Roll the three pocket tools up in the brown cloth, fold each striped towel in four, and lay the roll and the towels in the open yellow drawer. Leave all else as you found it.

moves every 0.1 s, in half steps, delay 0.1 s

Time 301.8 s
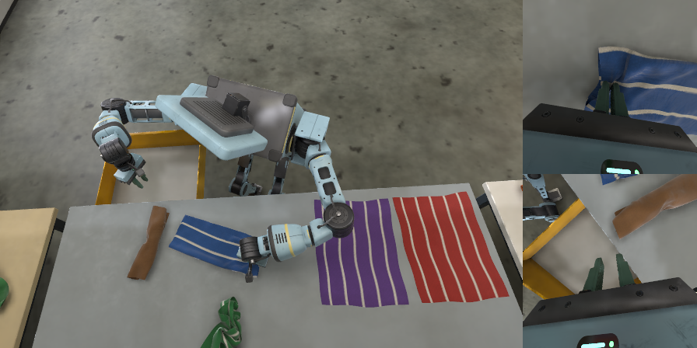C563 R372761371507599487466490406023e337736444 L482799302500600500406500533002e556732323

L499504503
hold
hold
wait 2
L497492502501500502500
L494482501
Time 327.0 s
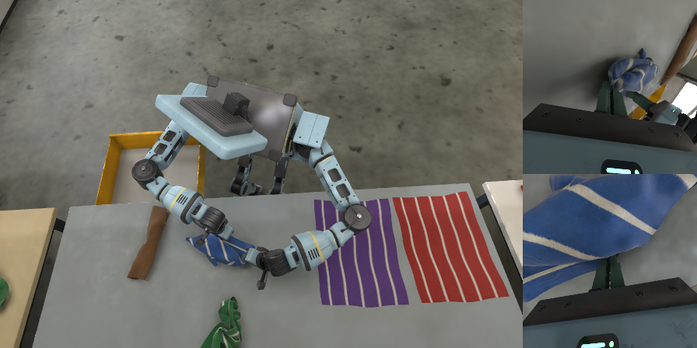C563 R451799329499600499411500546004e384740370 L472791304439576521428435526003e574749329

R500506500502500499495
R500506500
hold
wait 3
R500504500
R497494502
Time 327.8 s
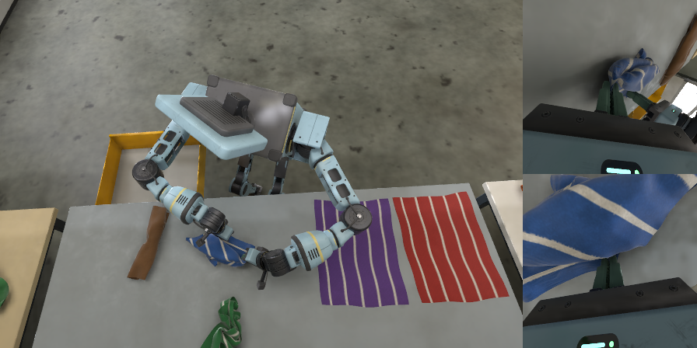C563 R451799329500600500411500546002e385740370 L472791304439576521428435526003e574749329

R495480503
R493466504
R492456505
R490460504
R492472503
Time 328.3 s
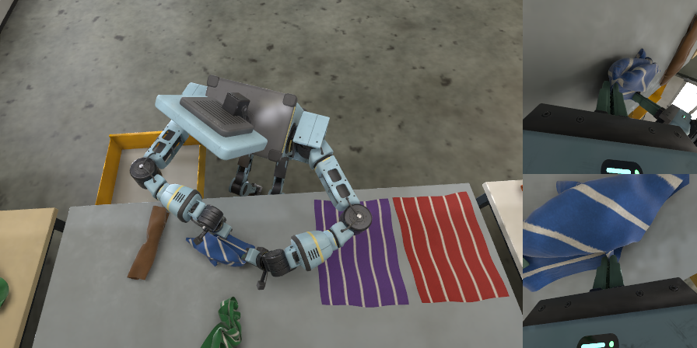C563 R450791330500600500411500546002e383736371 L472791304439576521428435526003e574749329

R497484502
hold
hold
hold
R505484497498500497500 L510480496500500496500
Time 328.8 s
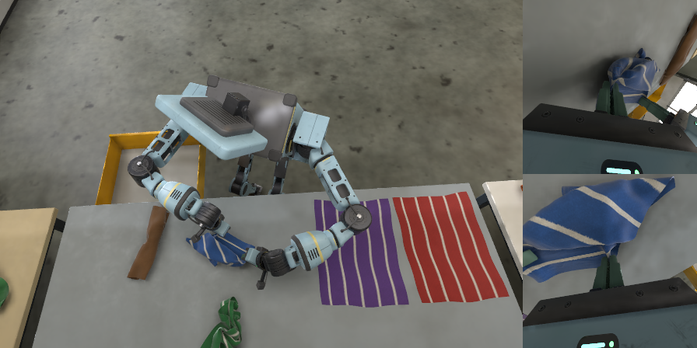C563 R449788330500600500411500546002e382735372 L471791305439576521428435526003e574749329

R512466493496500493500 L516460492497500492500
R517450489495500492500e503478501 L521442489497500492500
R520444487495502489500e507470503 L525434487497500492500e506466501
R522438486495502489500e507472500 L529428486497500492500e508458505
R524436485494500490500 L528426485496500493500
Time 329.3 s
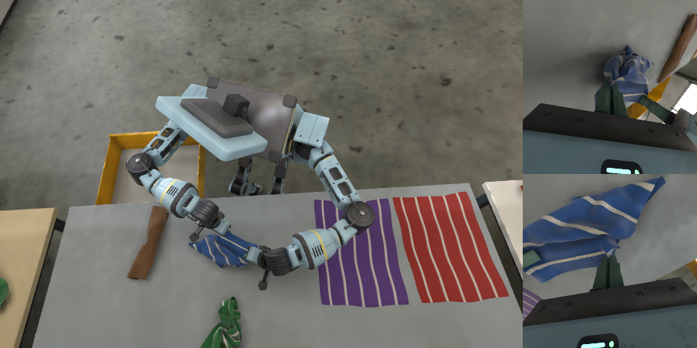C563 R454775327509599495412510546002e383729372 L477776302444580520425440527003e575741329

R526446486495500492500 L531440485497500492500
R529446482495500492500 L534440483497500492500
R533448482495500492500 L539442483497500492500
R538448481495500492500 L540446482497500492500
R543448478496500490500 L547448480497500492500
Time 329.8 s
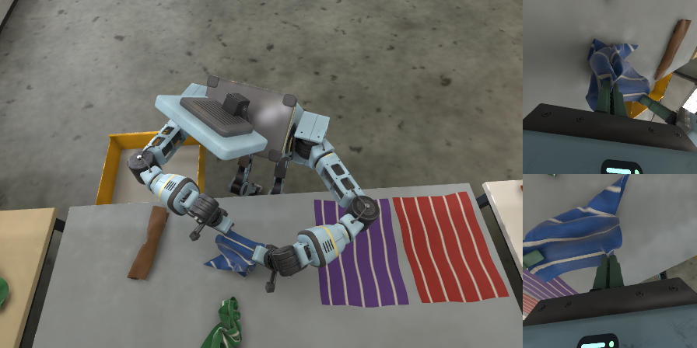C563 R462761323517598491413519545002e389724370 L486761298449584518421446528003e576734330

R544448477496502490500 L548448479497500492500
R547448477495502492500e541472493 L550450478497500492500e506470510
R547452477495500492500 L550454478497500492500
R544454480495500492500 L547456480497500492500
R540460482495500492500 L542462481497500492500
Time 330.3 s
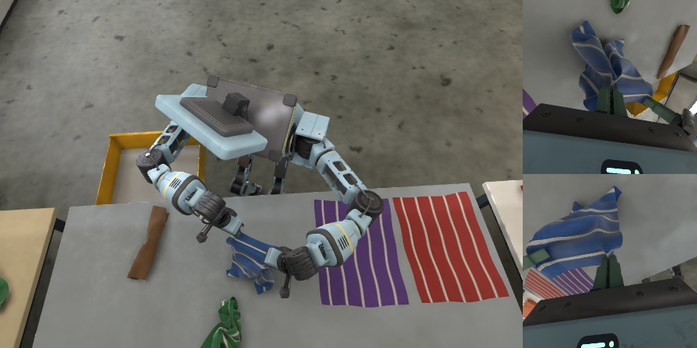C563 R475748317525596487415528544002e401719368 L498748293454588516418452529003e577727332

R536464482495502492500 L537466484497500492500
R528470485495502492500 L530472488497500492500
R515482490 L519484493
R505494497
L501500497499500498500
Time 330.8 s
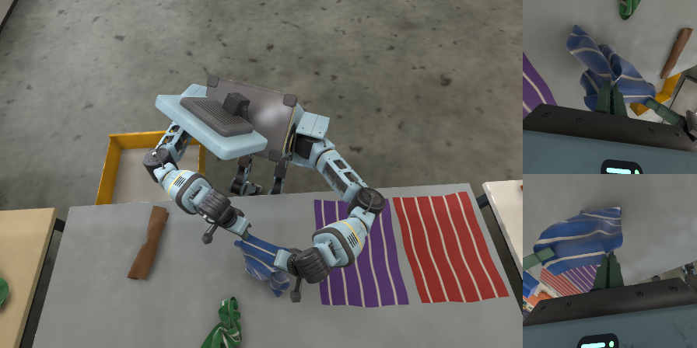C563 R481742314530594484417534544002e406717368 L505742290458590515416456530003e577725332

hold
hold
L500502500
hold
R497500499
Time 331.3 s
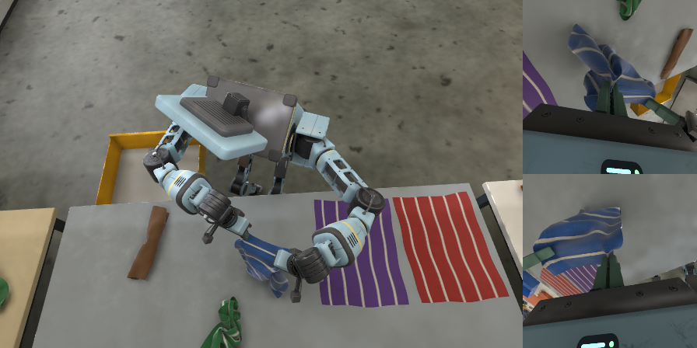C563 R481742314530594484417534544002e406717368 L505742290458590514415456530003e577725332

hold
hold
hold
hold
hold
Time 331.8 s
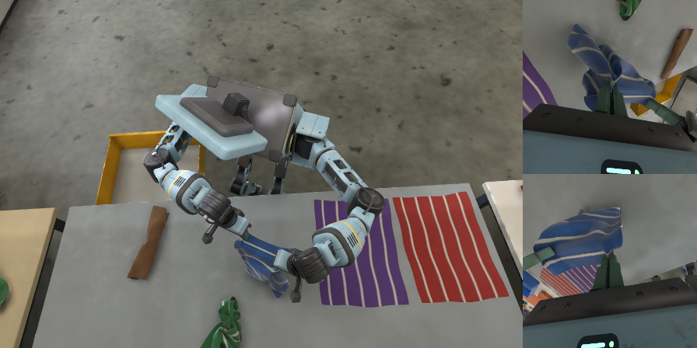C563 R481742314530594484417534544002e406717368 L505742290458590514415456530003e577725332

hold
hold
R487512506501500502500 L489512505499500498500
R476522510502500503500 L476526510498500497500
R466532514502500503500 L467536516500500496500
R462536519502500503500e455514507 L464538518500500496500
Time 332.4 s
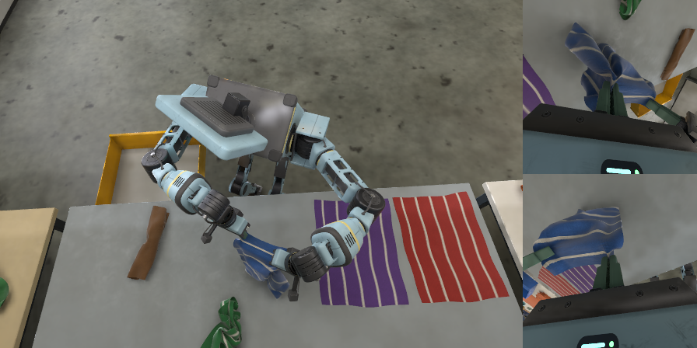C563 R478745316529594485416533543002e401719368 L501745292460590514415457530003e576726331

R459538521502500503500e451514509 L460542518498500497500e489504493
R456540520502502503500e451520509 L456544520498500497500
R456540520502502503500e451522512 L459542521498500497500
R456538520502500503500e455520512 L461542520500502496500
R459538521e456522513 L460542518500502496500
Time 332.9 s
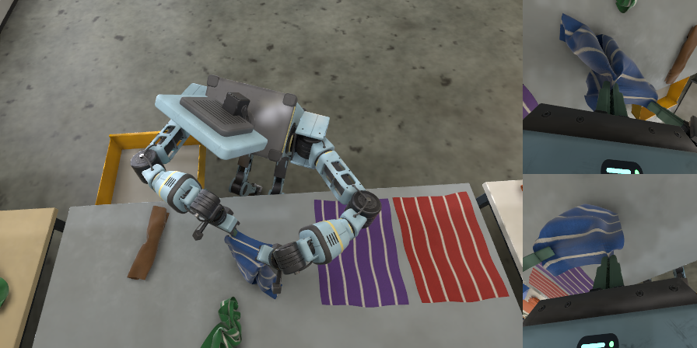C563 R467755321527595485416531544002e388724371 L491756297462592513413460530003e573728330

R461534520e457520515 L460538518498500497500
R459536521e457518518 L462540519
R460532518 L461534517498500497500
R458534519 L460538518
R458534519 L460536518
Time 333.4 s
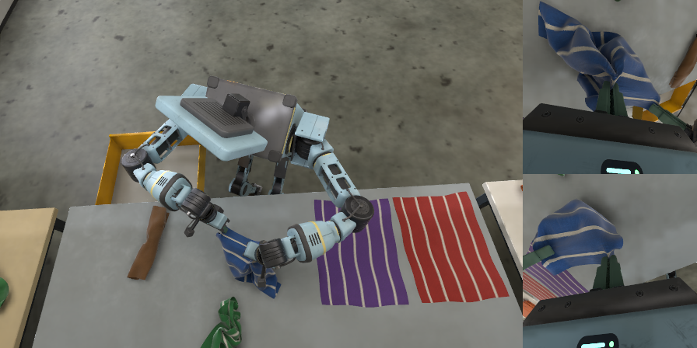C563 R457764326526595486415530544002e377729376 L480766301465593512412463531003e567730327

R458534519 L462538519498500497500
R460534518 L462536519
R459534521 L461536520498500497500e468502490
R457534522 L459540521e469502491
R454534521 L456540520498502497500
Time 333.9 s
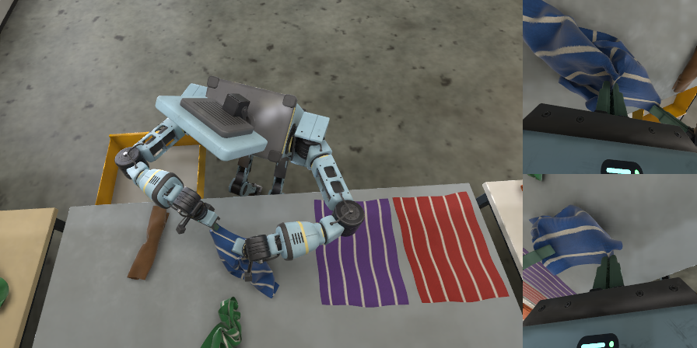C563 R447773331527595485415530544002e367735382 L470775306467594511411465531003e560732324

R453538523 L457542522
R453538523 L456542523500500496500
R453536523 L456542523
R454534521 L459538521498500497500
R458532519 L463536521498500497500
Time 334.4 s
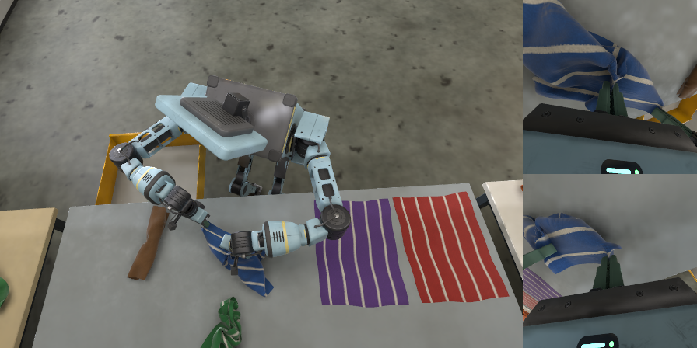C563 R435782336527595485415531544002e357741391 L458785312470595511411468531003e549736322

R462528519 L467532518498500497500
R469522515502500503500 L472528515
R480514510 L485516510
L497508502
hold
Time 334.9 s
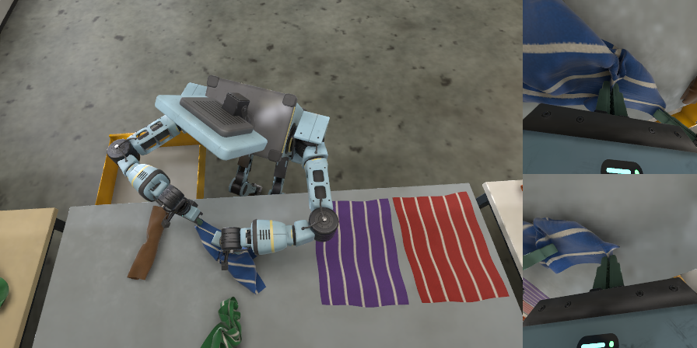C563 R428787339526596486415530544002e353743396 L451791316471595510410470532003e544738321

hold
hold
hold
L501502502499500498507
hold
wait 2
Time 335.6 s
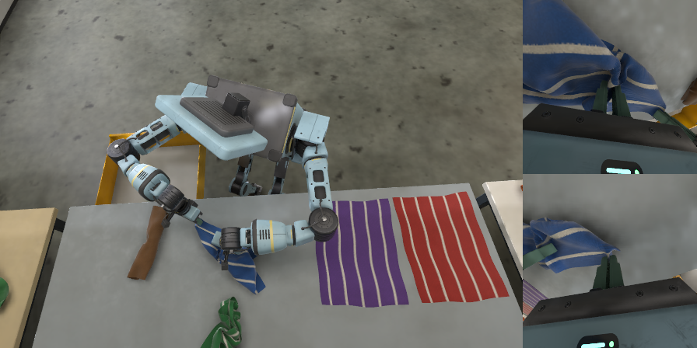C563 R427787339525596486415529544002e353743396 L451791315472595509410470532010e543738321

L498500501500502500510
hold
L500498500500500500510
L501496502e503490501
Re500494500 L501490502502500499507
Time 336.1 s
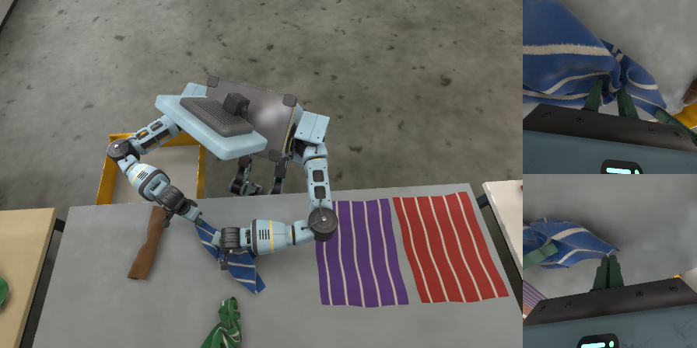C563 R427787339525596486415529544002e353743396 L451791315472595509410470532030e543737321

L508464502499500494500
L518438503495500489503
L533446503496500486500
L545468505495502484500
L566486503495504484500
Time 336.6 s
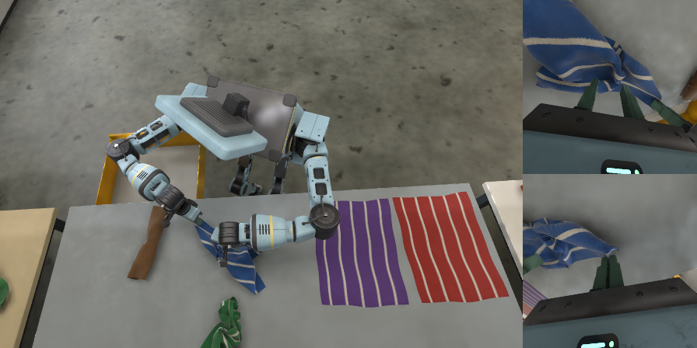C563 R427787339525596486415529544002e353742396 L457781316480598507408479533040e545729322

L581496501495506484500e550484509
L584500502494506483500e551484510
L577504502494504483500e547488511
L564526500495504484500
L548546501496504486500
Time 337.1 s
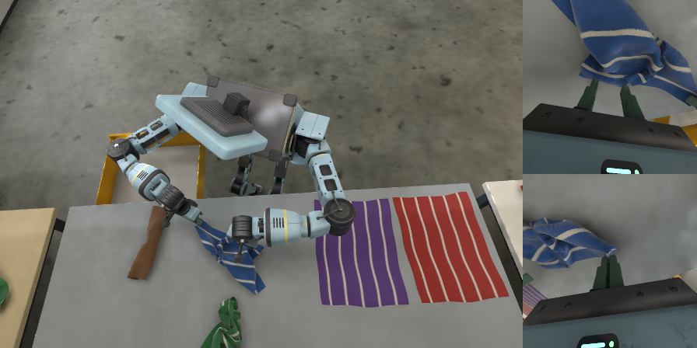C563 R427787339525596486415529544002e353743396 L477781317495600501408495538040e557727324

L526536500
hold
L500500500
hold
L500504500
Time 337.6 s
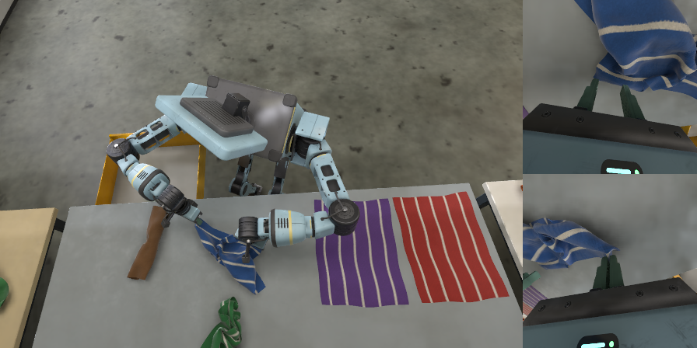C563 R427787339525596486415529544002e353742396 L482786317499600500408500539040e559728324

L502530503500506500500
L505554504500512500500
L505552504500512500500
L502538503500508500500
L501524502
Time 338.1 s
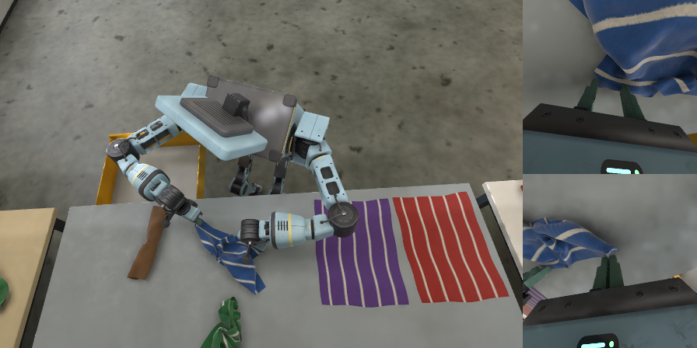C563 R428787339525596486415529544002e353743396 L483797317500600500411500546040e559734324

L500516500e497502499
L500510500e500496500
L500506500
L500504500
hold
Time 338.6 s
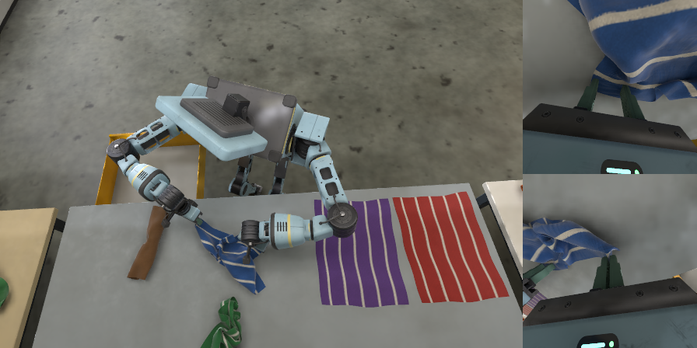C563 R427787339525596486415529544002e353743396 L482799317500600500411500546040e559734324

L500502500500500500497
hold
L500504500
hold
L500504500500500500493
hold
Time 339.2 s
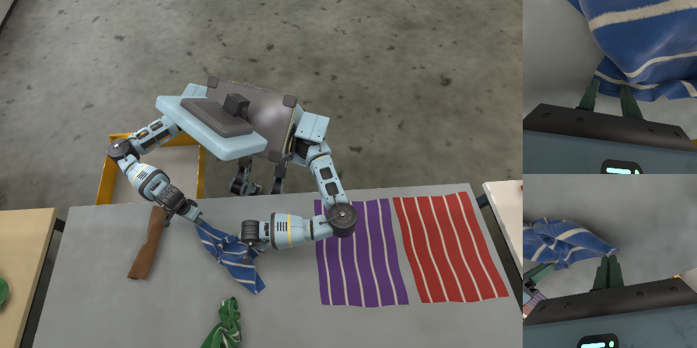C563 R427787339525596486415529544002e353743396 L482799317499600500411500546030e559734324

hold
hold
L498504501500500500495
hold
L497504502500500500494
L497504502
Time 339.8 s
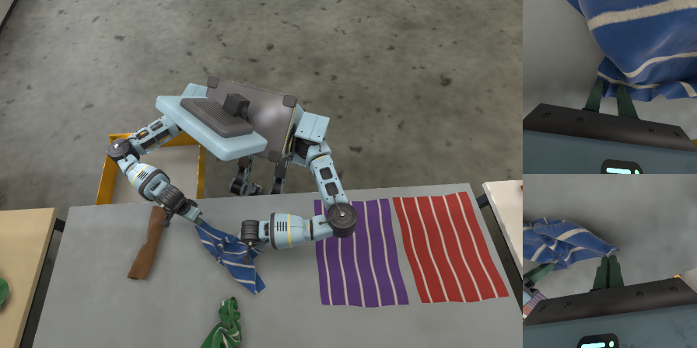C563 R427787339525596486415529544002e353743396 L482799318499600500411500546019e559734324

L497504502500500500495
L495504503
L495504503500500500495
hold
L497504502502500499497
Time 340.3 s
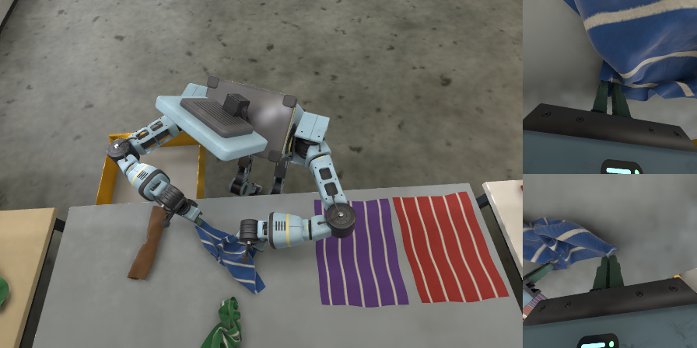C563 R427787339525596486415529544002e353743396 L481799318499600500411500546010e558734323

hold
L497504502500500500495
hold
hold
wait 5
R496490500503498505500 L508472497500498500500
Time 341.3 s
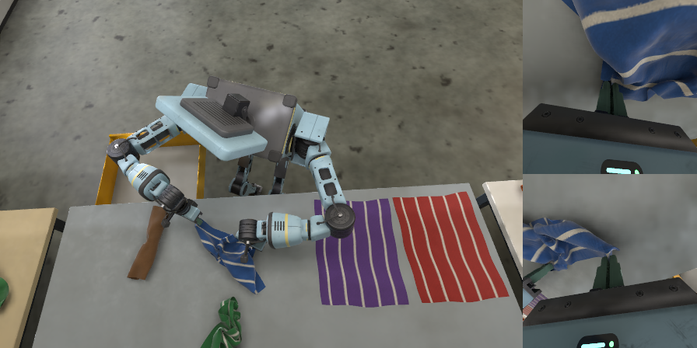C563 R427787339525596486415529544002e353743396 L481799318500600500411500546002e557734323

R492478503506496510500 L516442495500494500500
R492466503506494513500 L517420494501492502500
R490458504505492511500 L514416496501494502500e522460512
R488448503504492507500 L511414498502494503500e520458513
R484438505502494503500 L506416501503492505500
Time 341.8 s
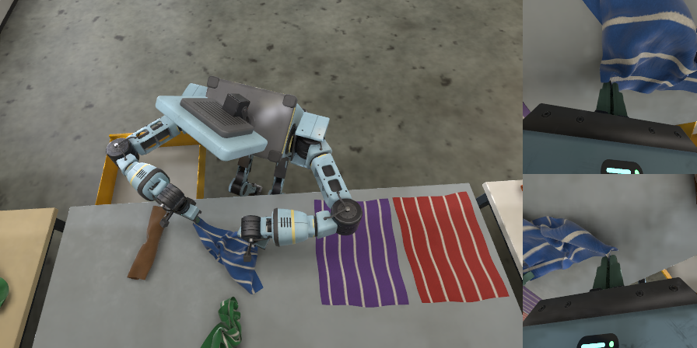C563 R425779340517598491411519541002e355736393 L484782317498600500409498542002e562725326

R484430508502494503500 L505418504503492505500
R482420509502492503500 L503416505501494506500
R484418508501492502500 L503416505501494506500
R486420509501494502500e506456506 L503420505503492505500e506466513
R491424508502496503500 L503424505503494505500e504464514
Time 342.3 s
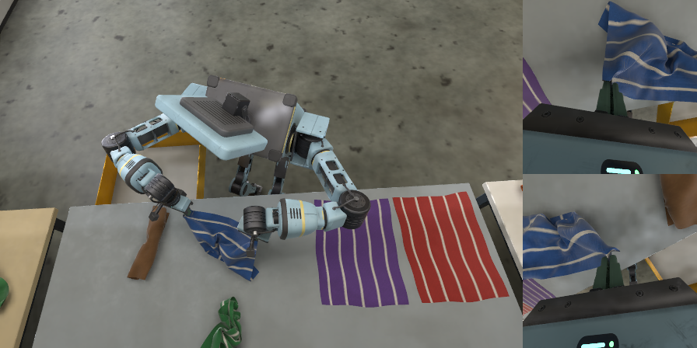C563 R421759342515599494408516535002e356726395 L486759319493600502407493536002e565717329

R497428507502496503500 L503428505503496505500
R501432509 L504430507
R503434508 L504432510
R504432510 L504434510
R505432511 L504434510
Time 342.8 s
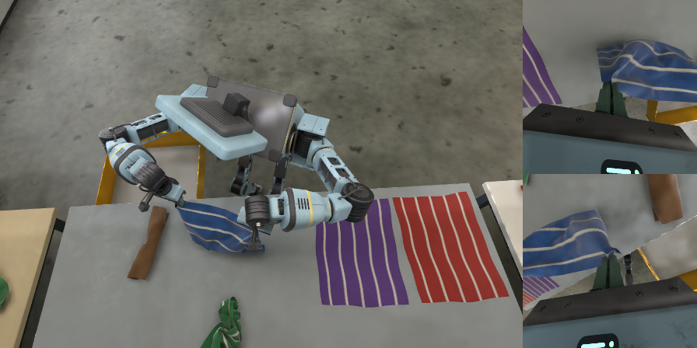C563 R420740344513599495407514534002e359716395 L487740321490599504406489533002e564709332

R505434511499498503500 L505436511501500502500e495468515
R504440510e518462503 L505440511
R504444510501500502500e518464503 L505444511
R504448510e517468501 L502448511499500503500
R503454508 L503454508
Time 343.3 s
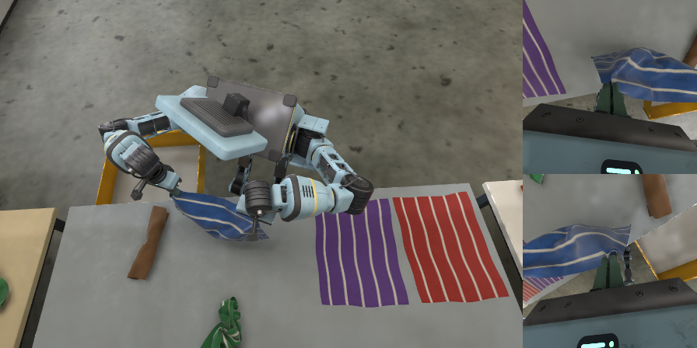C563 R421724347512599496407513533002e364707395 L488724324489599504406489534002e562702335

R504462507 L504464507
R502480503501500502500 L502480503
R500494500
hold
R500500500
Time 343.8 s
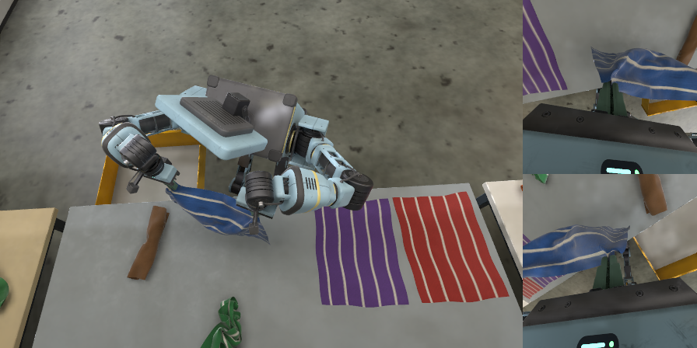C563 R422717348511599496407512534002e366704395 L488717325488599504407488534002e561700336

hold
hold
hold
hold
hold
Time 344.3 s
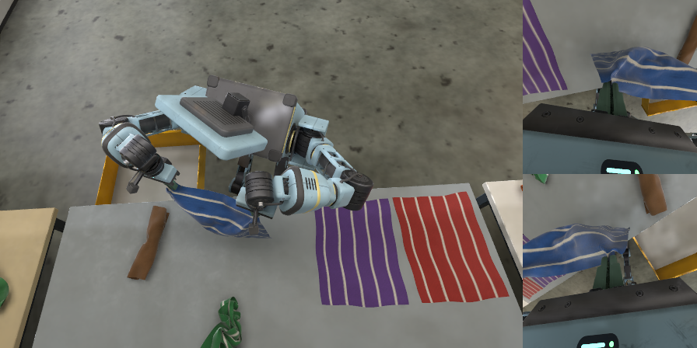C563 R422717348511599496407512534002e366704395 L488717325488599504407488534002e561700336

hold
hold
hold
hold
hold
